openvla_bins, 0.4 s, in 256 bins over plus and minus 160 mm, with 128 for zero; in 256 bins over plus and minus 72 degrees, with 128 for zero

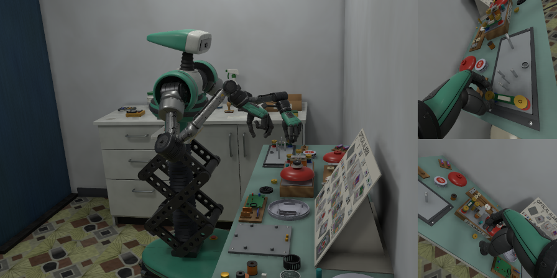R 198 -19 1669, 7 96 28, 99 -3 -17, 29, tips 15 25 124, 24 69 125, 7 70 126, -10 40 66, -22 39 59. L 393 4 2073, 7 96 28, -40 -23 89, 17, tips 15 -31 124, 24 -64 125, 6 -63 125, -10 -40 64, -21 -39 57. Base. Camera 648, -7 -96 -28

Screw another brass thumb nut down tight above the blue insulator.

128 128 128 128 128 128 79 128 128 128 128 128 128 128 128 128 128 128 128 128 128 128 129 129 128 134 210 152 6 128 127 128 128 129 128 127 129 127 128 128 125 128 128 126 128 128 128
